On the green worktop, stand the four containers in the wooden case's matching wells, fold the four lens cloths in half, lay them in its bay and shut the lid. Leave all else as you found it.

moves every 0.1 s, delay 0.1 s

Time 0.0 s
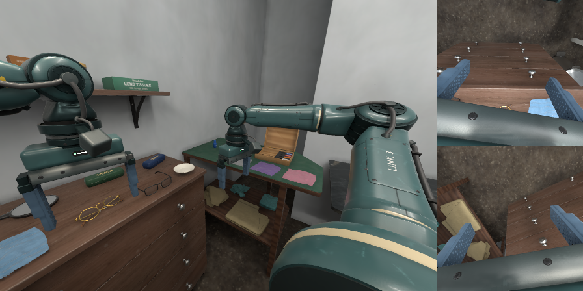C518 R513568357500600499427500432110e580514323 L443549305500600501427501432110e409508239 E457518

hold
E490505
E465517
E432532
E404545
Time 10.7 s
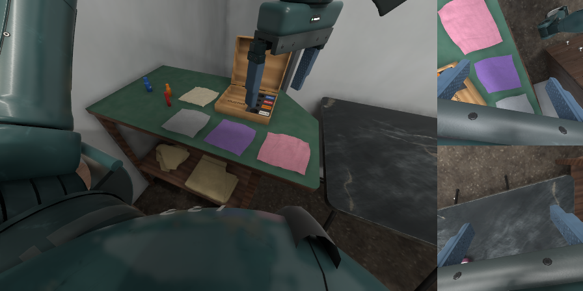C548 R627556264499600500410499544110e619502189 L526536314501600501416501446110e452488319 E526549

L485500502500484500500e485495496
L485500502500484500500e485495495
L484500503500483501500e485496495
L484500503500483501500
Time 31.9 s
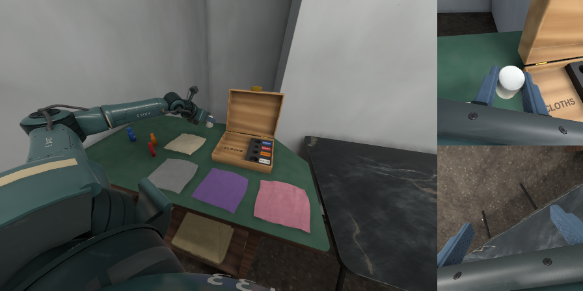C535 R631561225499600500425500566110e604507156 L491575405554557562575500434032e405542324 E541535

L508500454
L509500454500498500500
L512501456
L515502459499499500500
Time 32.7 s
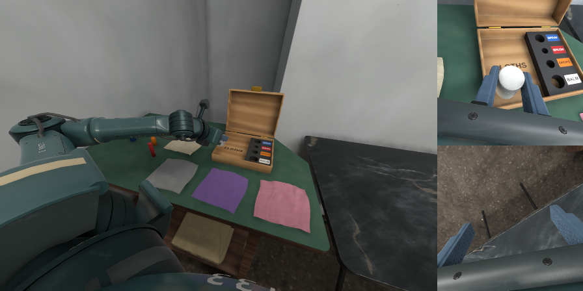C535 R631561225499600500425500566110e604507156 L505576370552557564578500437032e401545320 E541535

L536508472
L536508473
L532507476
L525505481
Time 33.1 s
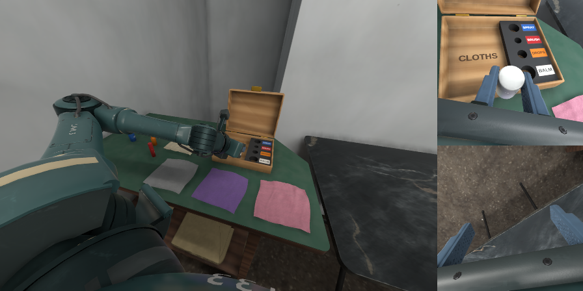C535 R631561225499600500425500566110e604507156 L520580358552557564577500437032e416537333 E541535

L517504486
L511502491e519493507
L506501495
hold
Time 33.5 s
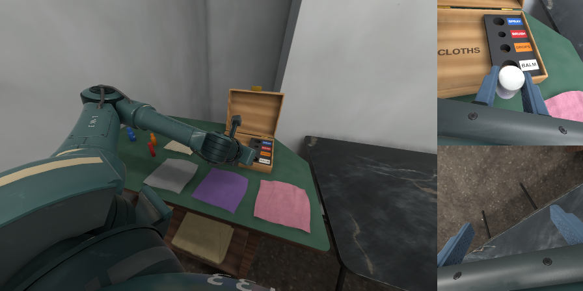C535 R631561225499600500425500566110e604507156 L527581353552557564577500437032e428533339 E541535

hold
hold
L502501504
L506502508
L511503512
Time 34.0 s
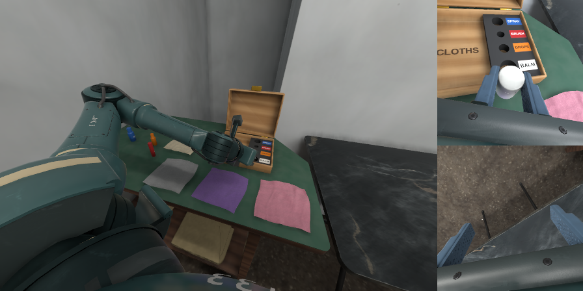C535 R631561226499600500425500566110e604507156 L528581353552557563577500437032e429533339 E541535

L514503515500499500500
L514504517
L513506515
L510508512
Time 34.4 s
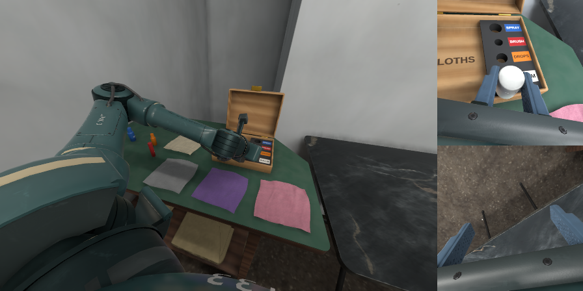C535 R631561225499600500425500566110e604507156 L533582359551557564578500437032e434533341 E541535

L507509508
L504508505
L502506503e504498501
hold
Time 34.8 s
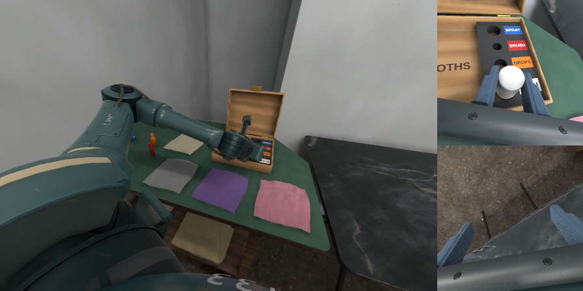C535 R631561225499600500425500566110e604507156 L536586363551557564578500437032e437534342 E541535

hold
hold
L500501500
L500503499
L500504499
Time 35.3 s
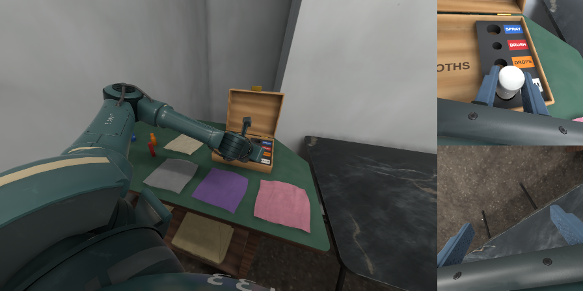C535 R631561225499600500425500566110e604507156 L536587363551557564578500437032e438533343 E541535

L500505499
L500505500
L500505500
L500505500
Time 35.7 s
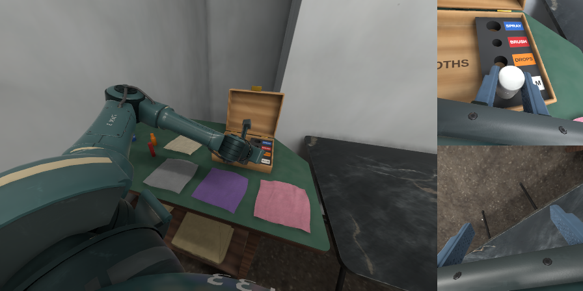C535 R631561225499600500425500566110e604507156 L537589363551557564578500437032e438534343 E541535

L500505500
L500505500
L500505500
L500505500
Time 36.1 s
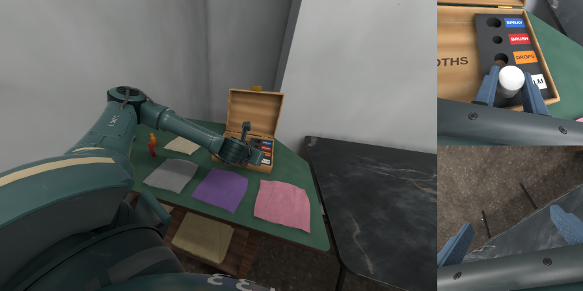C535 R631561225499600500425500566110e604507156 L537591363551557564578500437032e439535343 E541535

L500505500
L500504500
L500500500
hold
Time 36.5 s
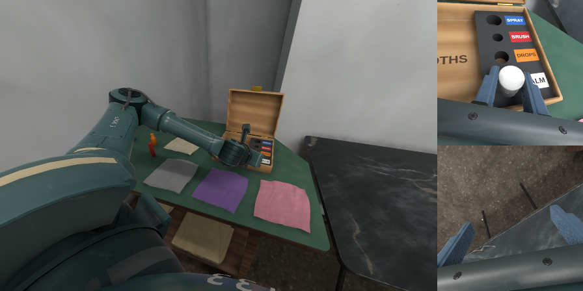C535 R631561226499600500425500566110e604507156 L537593363552557564578500437032e439536343 E541535

hold
hold
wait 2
L500500500500500500514
hold
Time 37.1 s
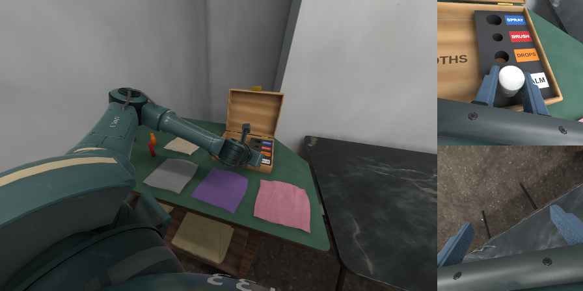C535 R631561225499600500425500566110e604507156 L537593363551557564578500437032e439536343 E541535

hold
hold
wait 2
L498493499
L495484497499499501500
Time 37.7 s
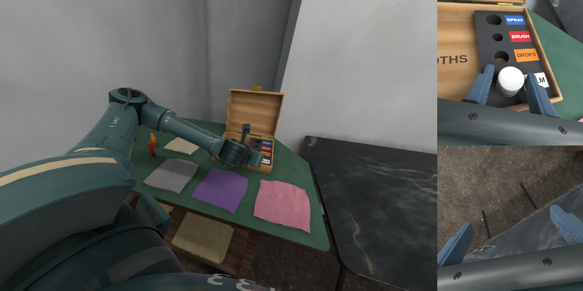C535 R631561225499600500425500566110e604507156 L537593363551557564578500437046e439536343 E541535

L489475497499498501500
L483471497498498501500
L475473499496496502500
L468478500494494504497
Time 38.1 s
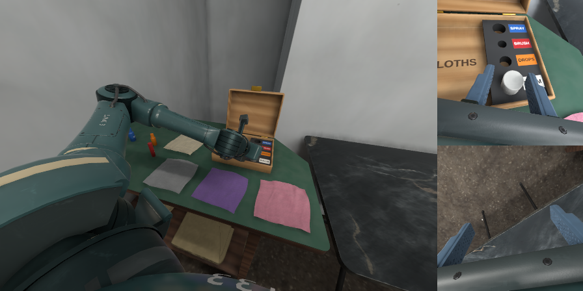C535 R631561225499600500425500566110e604507156 L532583362549559564579500439046e433533341 E541535

L462484501493492504500
L457487502493491504500
L456489503492491505500
L456489503492491505500
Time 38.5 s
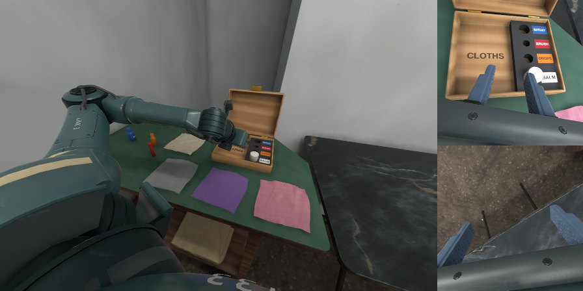C535 R631561225499600500425499566110e604507156 L516575362539568562586498448043e420534335 E541535

L456489503492491505500
L456489503492491505497
L456491503493491505500
L456494503493492504500
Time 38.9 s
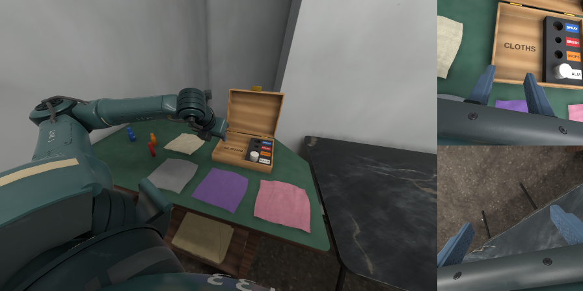C535 R631561225499600500425499566110e604507156 L497570363526577558592499460040e408539326 E541535

L456499504493493503500
L455502504493493503500e483522478
L456505504493494503500
L456507504493495502500
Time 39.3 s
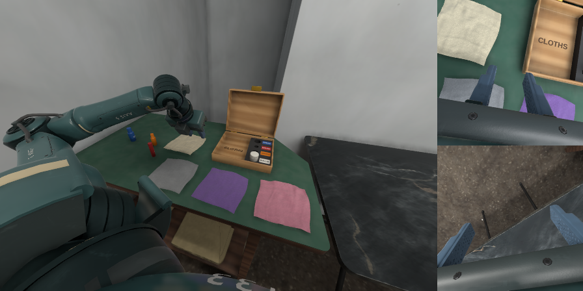C535 R631561226499600500425499566110e604507156 L477570364517584551595500470040e399547317 E541535

L455509504494495502500
L456509504494495502497
L457509504494495502500
L456509504494495502500e494515482
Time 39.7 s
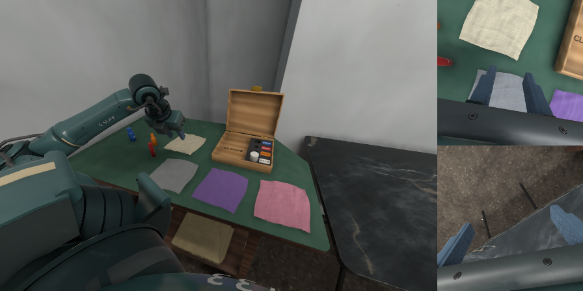C535 R631561225499600500425499566110e604507156 L458573366511589544597499477037e393556307 E541535

L455508504494495502500e495515483
L457508504494495502500e494506484
L463507504494496502500e492497485
L470506503495497502500
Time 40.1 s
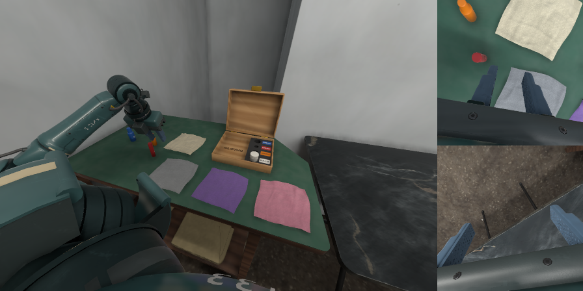C535 R631561225499600500425499566110e604507156 L439577368506593536599499484037e390561299 E541535

L479504502497497501500
L486502501
L493501500499499501500
hold
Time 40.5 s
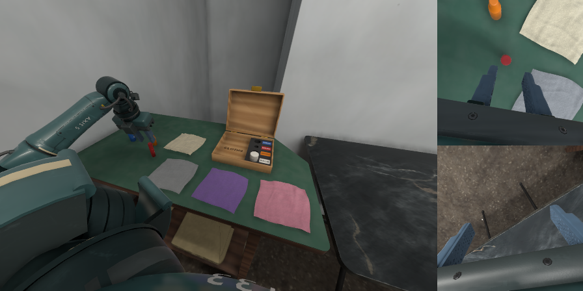C535 R631561225499600500425500566110e604507156 L429579369504595531599500488037e389560296 E541535

L501500500500500500500
hold
L500501501
L500504502
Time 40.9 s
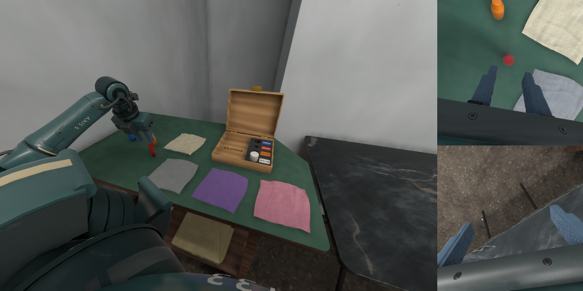C535 R631561225499600500425500566110e604507156 L428579369503595531599500488037e389560296 E541535

L499508503500500500497
L499513506
L499517508
L500520508
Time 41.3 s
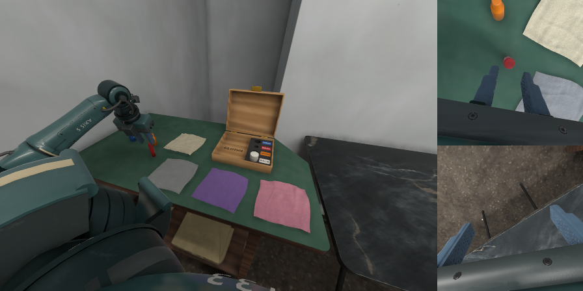C535 R631561226499600500425500566110e604507156 L428582370503595531599500488034e389560295 E541535

L500520507
L500517506500500499500
L500514504
L501510503
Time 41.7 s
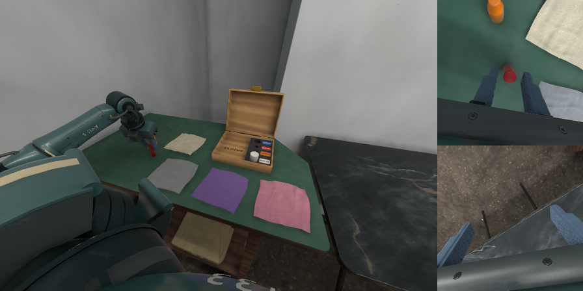C535 R631561225499600500425500566110e604507156 L428591373504595531599500488034e388559295 E541535

L500506502
L500502501
L500501500
hold
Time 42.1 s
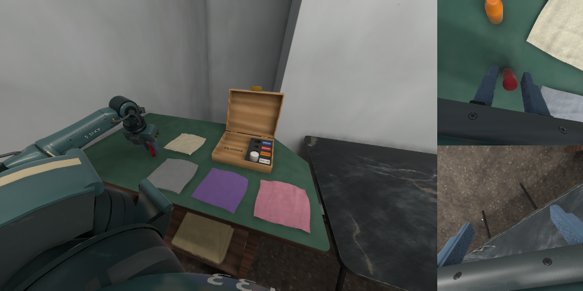C535 R631561225499600500425500566110e604507156 L428594374504595531599500488034e388559295 E541535

hold
L500500500500500500496
hold
L500500500500500500496
L500500500500500500496
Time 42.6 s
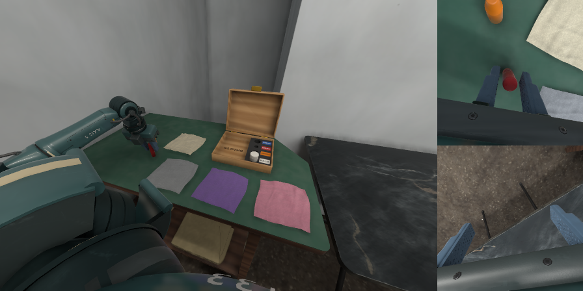C535 R631561225499600500425500566110e604507156 L428594374504595531599500488030e388559295 E541535

L500500500500500500496
L500500500500500500496
L500500500500500500496
L500500500500500500496
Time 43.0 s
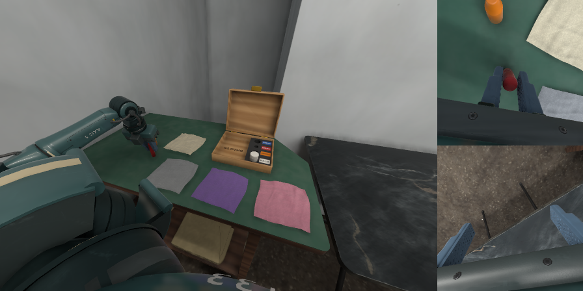C535 R631561225499600500425500566110e604507156 L428594374504595531599500488022e388559295 E541535

L500500500500500500496
L500500500500500500496
hold
L500500500500500500496
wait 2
L501491500
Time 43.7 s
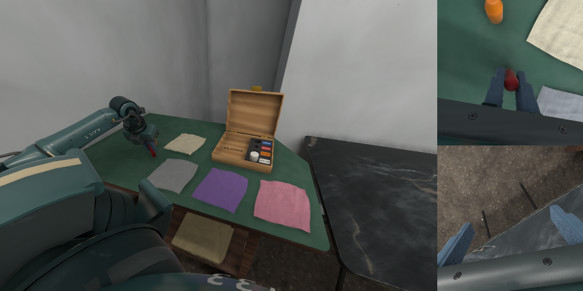C535 R631561225499600500425500566110e604507156 L428594374504595531599500488016e388559295 E541535

L503482500
L507472499500501500500e503497510
L511468499e504496513
L521473500500502500500e506492518
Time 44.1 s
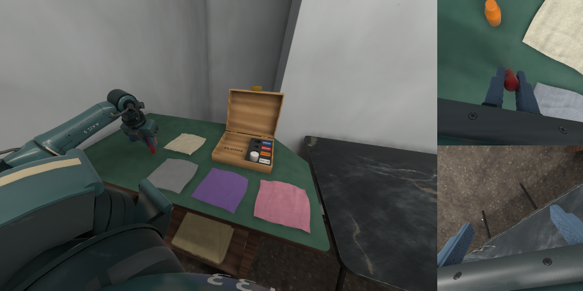C535 R631561225499600500425500566110e604507156 L430587374504595531599499487016e389558297 E541535

L531481501500503500500e507489520
L538489501500504501500e510487524
L542493501500505500500
L545495501500505500500
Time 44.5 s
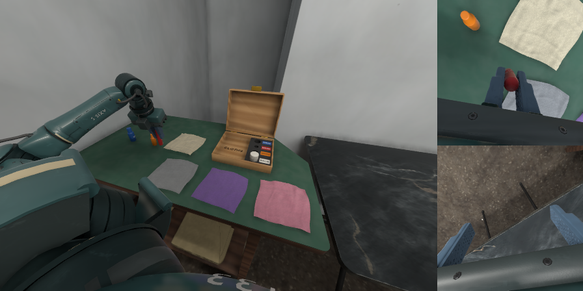C535 R631561226499600500425500566110e604507156 L442577374505595531599500483016e392553306 E541535

L545496501500505500500
L545497500500505499500
L546496501500505499500
L546495501500505500500
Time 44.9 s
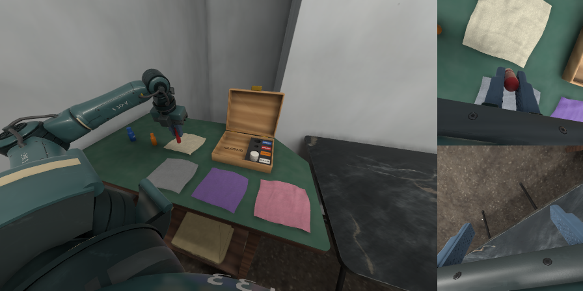C535 R631561226499600500425500566110e604507156 L461575375507595530597500476016e398546317 E541535

L545496501500505500500
L545496501500505499500
L545496501500505499500e529480522
L545497501500504500500
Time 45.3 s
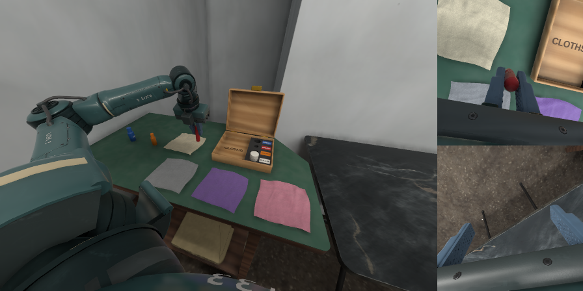C535 R631561225500600500425500566110e604507156 L481573375510595529595500469016e409538328 E541535

L545499502500503500500
L544503502
L544504502
L544505501501501499500
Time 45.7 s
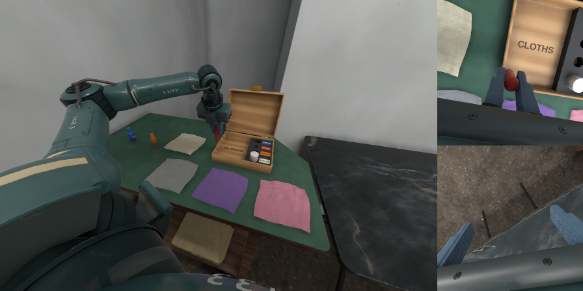C535 R631561225499600500425500566110e604507156 L501573376511595528594500465016e424531336 E541535

L544506502
L545507502e542490511
L543506502500500500500
L538505502
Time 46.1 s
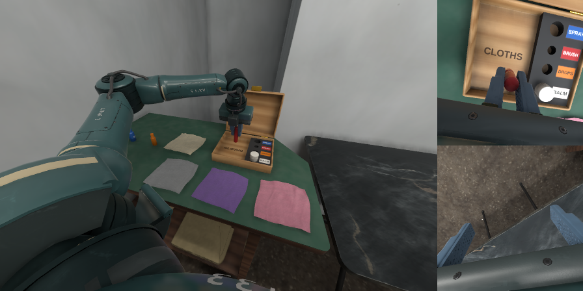C535 R631561225500600500425500566110e604507156 L520576376511595529593500464016e441527342 E541535

L531505501
L521503501
L513501501
L506500501
